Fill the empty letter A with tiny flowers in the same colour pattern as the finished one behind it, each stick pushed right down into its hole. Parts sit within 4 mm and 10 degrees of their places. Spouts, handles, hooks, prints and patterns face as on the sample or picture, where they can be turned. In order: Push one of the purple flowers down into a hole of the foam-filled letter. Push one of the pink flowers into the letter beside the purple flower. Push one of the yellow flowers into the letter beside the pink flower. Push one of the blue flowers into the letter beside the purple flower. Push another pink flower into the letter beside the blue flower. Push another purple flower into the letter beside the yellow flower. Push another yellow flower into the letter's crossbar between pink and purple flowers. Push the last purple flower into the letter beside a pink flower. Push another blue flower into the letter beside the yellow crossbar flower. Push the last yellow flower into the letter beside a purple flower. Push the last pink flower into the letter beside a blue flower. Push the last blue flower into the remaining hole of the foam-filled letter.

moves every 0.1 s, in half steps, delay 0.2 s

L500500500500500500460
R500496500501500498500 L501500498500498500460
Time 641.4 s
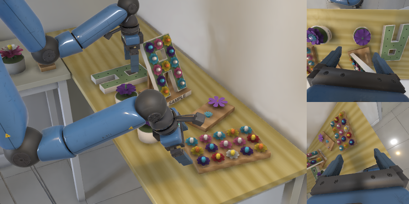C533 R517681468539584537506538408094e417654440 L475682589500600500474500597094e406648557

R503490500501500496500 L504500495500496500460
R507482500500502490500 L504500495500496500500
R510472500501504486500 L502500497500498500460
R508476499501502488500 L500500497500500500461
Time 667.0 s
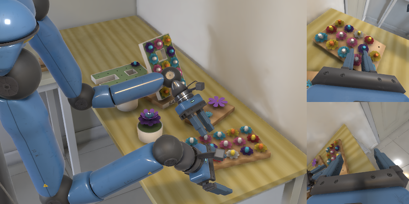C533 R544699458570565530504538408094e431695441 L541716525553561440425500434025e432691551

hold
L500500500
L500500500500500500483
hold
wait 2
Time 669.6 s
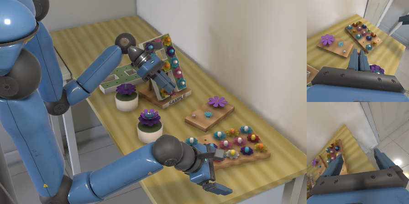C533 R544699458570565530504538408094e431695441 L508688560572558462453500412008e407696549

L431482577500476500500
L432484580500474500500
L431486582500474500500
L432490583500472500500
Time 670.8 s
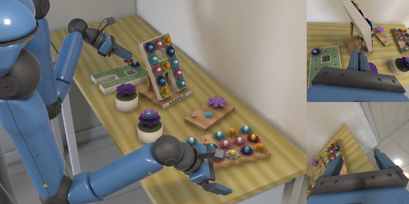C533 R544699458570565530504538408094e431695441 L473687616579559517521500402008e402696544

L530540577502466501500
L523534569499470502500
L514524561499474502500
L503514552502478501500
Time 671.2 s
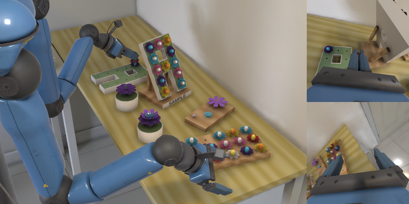C533 R544699458570565530504538408094e431695441 L479695632571560535545500411008e404696548

L498506541502484501500
L494502529500490500500
L494500517500492500500
L496498507
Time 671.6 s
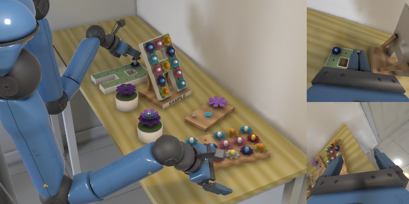C533 R544699458570565530504538408094e431695441 L479697642566561545556500417008e406696552

L499498502
hold
hold
L506504525
L512510550
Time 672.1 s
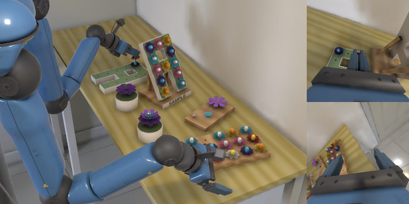C533 R544699458570565530504538408094e431695441 L478697643565561546557500418008e406696552

L515520556
L513528551
L509538539
L506546525
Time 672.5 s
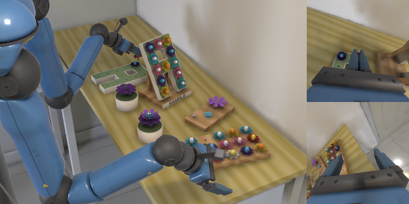C533 R544699459570565530504538408094e431695441 L481701654565561545557500418008e410695561

L501546510
L499542502
L498534499
L500528500
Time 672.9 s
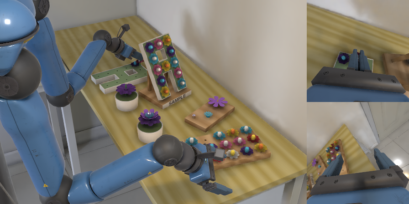C533 R544699458570565530504538408094e431695441 L482711658565561546557500418008e410695561

L500526500
L500526500
L500524500
L500522500
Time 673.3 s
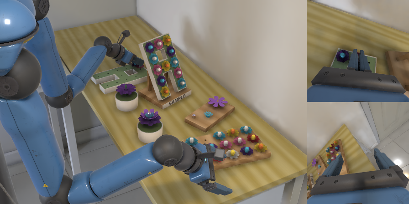C533 R544699458570565530504538408094e431695441 L482717657565560546557500418008e410695560

L500518500
hold
L500514500
L500506500
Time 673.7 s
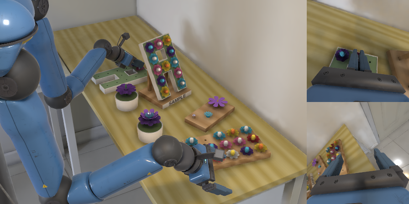C533 R544699458570565530504538408094e431695441 L482718657566559546557501418008e409695559

hold
hold
hold
hold
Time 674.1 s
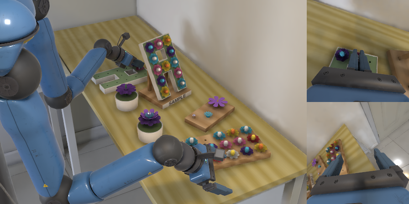C533 R544699458570565530504538408094e431695441 L482718657565560546557500418008e409695559

L501500503500500500500
hold
hold
L500502500
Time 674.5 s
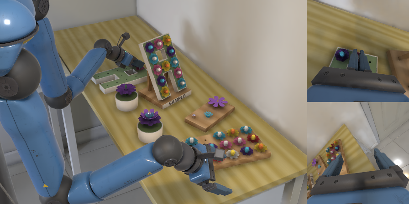C533 R544699458570565530504538408094e431695441 L482718657566560546557500418008e409695559

L500500500
hold
hold
hold
L500500500500500500517
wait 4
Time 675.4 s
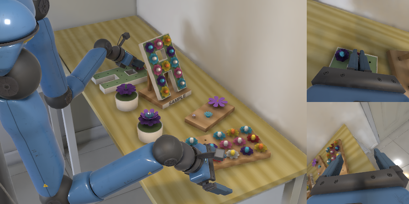C533 R544699458570565530504538408094e431695441 L482718657566560546557500418009e409695559

hold
hold
L500494500
L500484500499500502500
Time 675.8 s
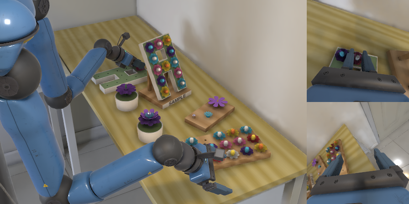C533 R544699458570565530504538408094e431695441 L482718657565560546557500418026e409695559

L498466496499502502500
L493448489500504500500
L486434473501510498500
L477428450501518498500
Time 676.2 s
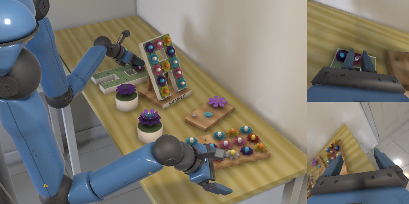C533 R544699459570565530504538408094e431695441 L482713657566561545556500417026e409695560

L470432430501524498500
L469440417499528497500
L471448409499530497500
L476454403501534498500
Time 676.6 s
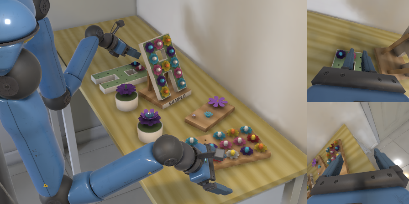C533 R544699458570565530504538408094e431695441 L476698644572559536544500410026e406696555

L485460399500536500500
L493464397498536499500
L503468396499538497500
L512474397499538497500
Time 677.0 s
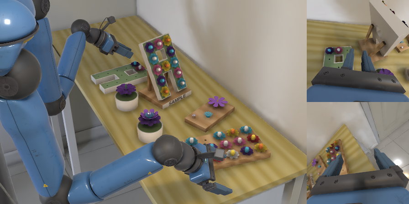C533 R544699458570565530504538408094e431695441 L472688623579559517521501402026e404696548

L523478399498538499500
L530482399500538500500
L539488399500538500500
L548492400497536501500
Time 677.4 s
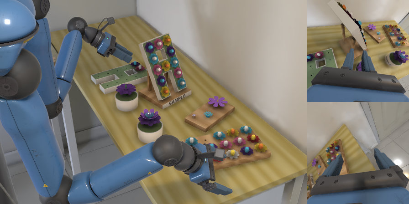C533 R544699458570565530504538408094e431695441 L475682600581558494493501400026e402696544

L554496402497536501500
L558500407498536499500
L563504410498536499500
L565508411500534500500
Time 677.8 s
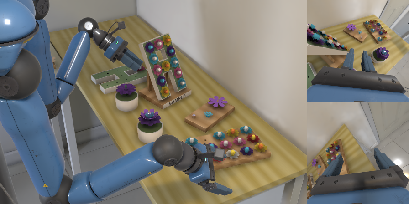C533 R544699458570565530504538408094e431695441 L486681579576558473466500406026e402696546

L565512413500532500500
L564516415500532500500
L566518416500532500500
L564520415500532500500
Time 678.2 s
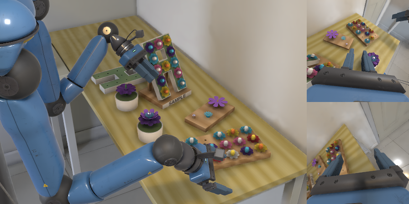C533 R544699458570565530504538408094e431695441 L500683559567559454443500418026e408696551

L562524416500532500500
L560528415500530500500
L557532413500530500500
L554534413500532500500
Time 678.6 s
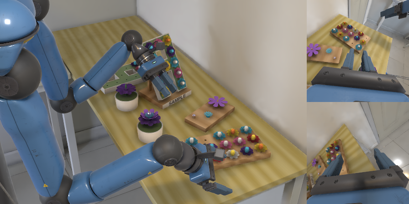C533 R544699458570565530504538408094e431695441 L514688541553560440425500434026e420694553

L550538416502530501500
L543542419502528501500
L535546428500526500500
L530546441500522500500
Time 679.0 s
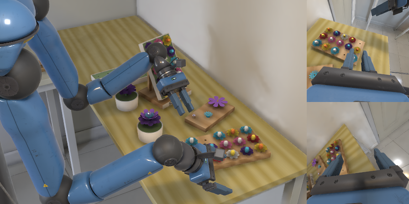C533 R544699458570565530504538408094e431695441 L525696522538561430412500453026e432691551

L520544456500514500500
L512540472500508500500
L507532485500506500500
L503522495
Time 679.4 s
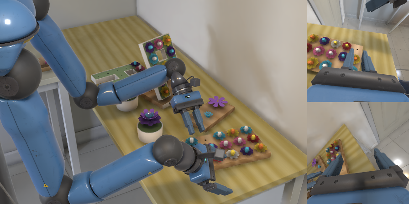C533 R544699458570565530504538408094e431695441 L531706510527561425406500466026e438689549

L499512497
hold
hold
L500502500
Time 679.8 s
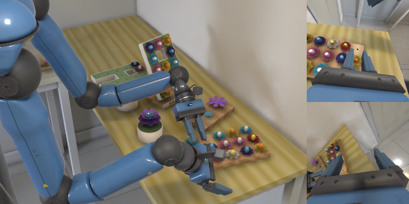C533 R544699458570565530504538408094e431695441 L531710509526561425405500468026e438689549

L500514500
L500526500
L500528500
L500526500
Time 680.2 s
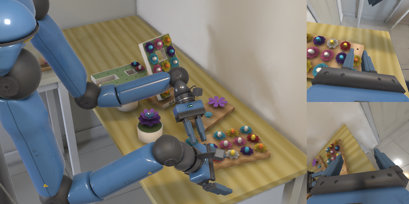C533 R544699458570565530504538408094e431695441 L531712509526561425405500467026e437689549

L500520500
L500514500
hold
L500500500
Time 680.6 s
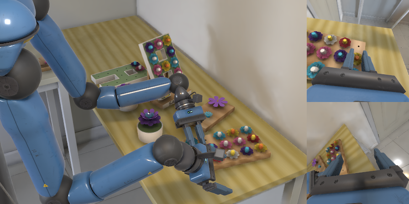C533 R544699458570565530504538408094e431695441 L531718509526561425405500468026e437690549

L500500500502500501483
hold
hold
hold
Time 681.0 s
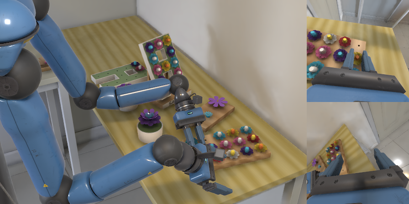C533 R544699458570565530504538408094e431695441 L532718509525561425405500468026e437689549

hold
hold
L500498500
L500494500
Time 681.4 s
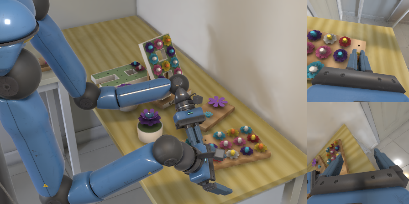C533 R544699458570565530504538408094e431695441 L532718509525561425405500468010e437689549

L500486500
L498474499
L497464501
L496450507498498499500
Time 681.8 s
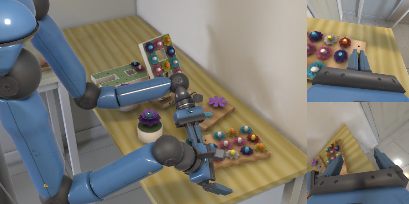C533 R544699458570565530504538408094e431695441 L532715509525561425405500468009e437689549

L491440518498494499500
L481436538500488500500
L470434556500484500500
L461442570498480499500
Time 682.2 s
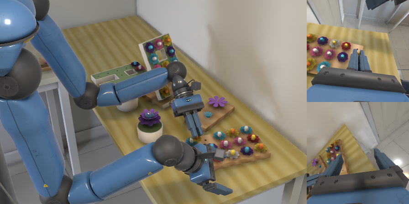C533 R544699458570565530504538408094e431695441 L529703513530561427407500463008e436690550

L456452579498476499500
L451460583498474499500
L450466584498472499500
L447470585498472499500
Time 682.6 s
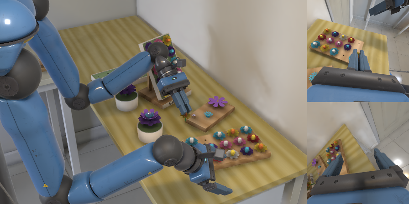C533 R544699458570565530504538408094e431695441 L520691530543560433415501447008e426693553

L445472586497472501500
L443474585499470502500
L440478585500470500500
L440484585500472500500
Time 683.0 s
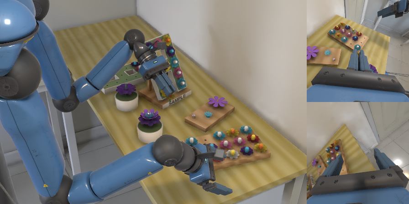C533 R544699458570565530504538408094e431695441 L507684550557559443430500429008e415695553

L441486588500472500500
L441490588500470500500
L441494588500472500500
L441498591500474500500
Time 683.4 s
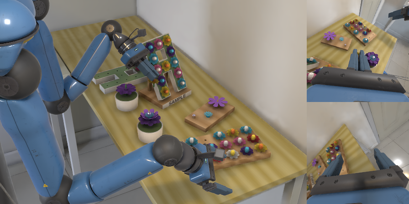C533 R544699458570565530504538408094e431695441 L494681569569559457447500415008e407696551

L442502593500474500500
L444504595500474500500
L447508597500472500500
L452512597500472500500
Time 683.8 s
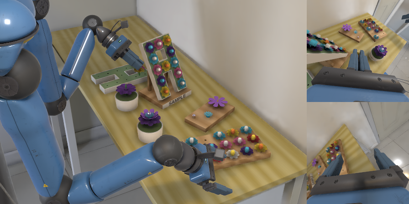C533 R544699458570565530504538408094e431695441 L481681589576558472465500406008e405696551

L455516599500472500500
L463520597501468503500
L475524593501466503500
L494530578502466501500
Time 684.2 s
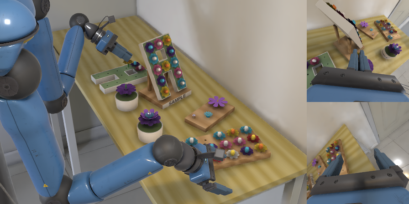C533 R544699458570565530504538408094e431695441 L471684610580559489487500401008e405696554

L511532561502468501500
L532536543501466503500
L547538534501464503500
L554538527501464503500
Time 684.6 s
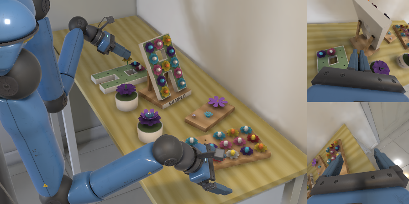C533 R544699459570565530504538408094e431695441 L473691624580560510512500401008e405696553

L552534523502464501500
L542526524500468500500
L526518526500474500500
L514510527500480500500
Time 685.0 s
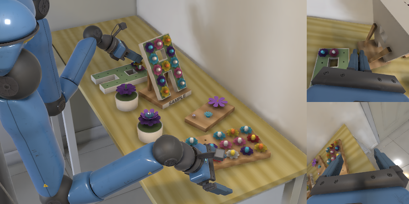C533 R544699458570565530504538408094e431695441 L484698630574561530538500407008e405696549

L503504525500484500500
L499500521500488500500
L496500514
L497500505500498500500
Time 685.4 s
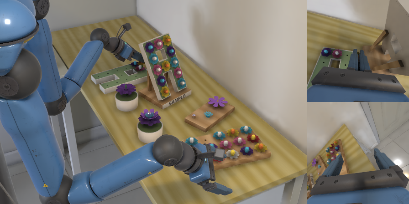C533 R544699459570565530504538408094e431695441 L485699635569561539549500413008e406696551

L499500502
hold
hold
L506504518
L508508536
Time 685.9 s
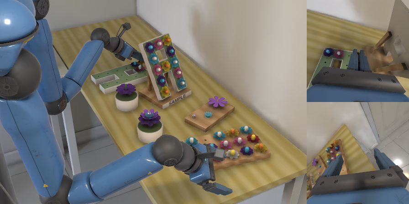C533 R544699458570565530504538408094e431695441 L485699636569561540550500413008e406696551

L510514541
L509520539
L507528530502498501500
L503536518
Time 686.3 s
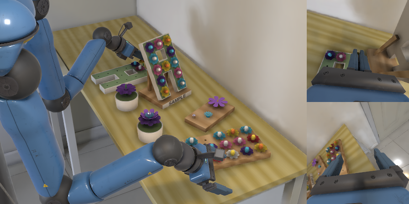C533 R544699458570565530504538408094e431695441 L487702644569561539550500413008e409695557

L500540507500500500500
L500540500
L500532500
L500526500
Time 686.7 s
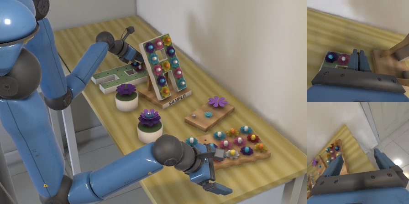C533 R544699458570565530504538408094e431695441 L488710647569561540550500414008e409695557

L500526500
L498526499
L498526499
L500522500
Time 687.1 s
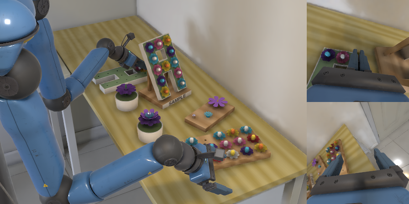C533 R544699458570565530504538408094e431695441 L488716647569561540550500414008e408695555

L500516500
L500518500
L500512500
L500506500
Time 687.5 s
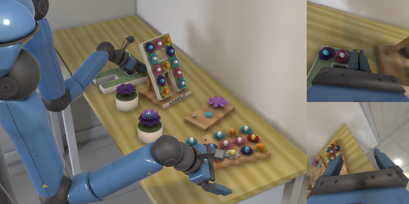C533 R544699458570565530504538408094e431695441 L488718647569560541550500414009e408695555

L500504500
hold
hold
L500500500500500500500
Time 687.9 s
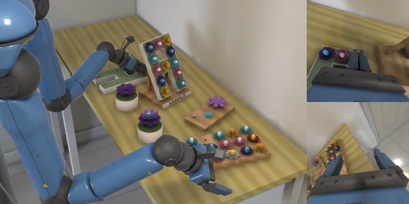C533 R544699458570565530504538408094e431695441 L488718647569560540550500414009e408695555

hold
hold
L500500500
hold
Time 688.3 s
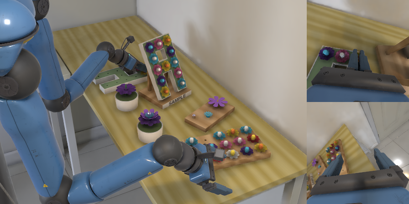C533 R544699458570565530504538408094e431695441 L488718647569560540550500414009e408695555

hold
hold
hold
L500500500500500500517
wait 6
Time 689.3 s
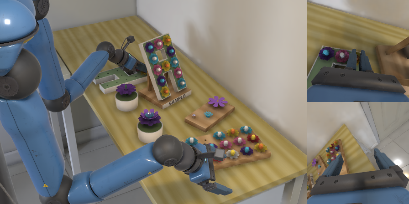C533 R544699458570565530504538408094e431695441 L488718647569560540550500414026e408695555

L500494500
L500484500499500502500
L496464495499502502500
L491444488500504500500
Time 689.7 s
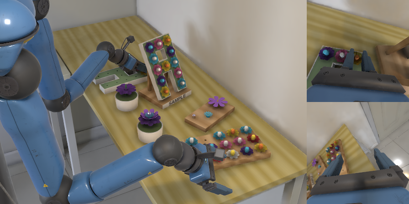C533 R544699458570565530504538408094e431695441 L488717647569560540550500414026e408695555

L482432472500510500500
L467426454501520498500
L457428436501526498500
L456434423501532498500
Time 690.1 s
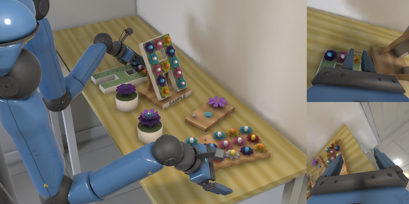C533 R544699459570565530504538408094e431695441 L485705642571561536545500411026e407696554

L460444416499536497500
L467452413499538497500
L477460413501538498500
L487466414501538498500
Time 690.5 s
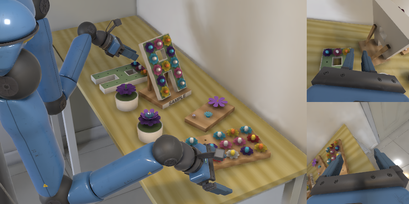C533 R544699458570565530504538408094e431695441 L475691625579559518522500402026e404696550

L499472415498538499500
L511476415498538499500
L521480417498540499500
L530486417498540499500
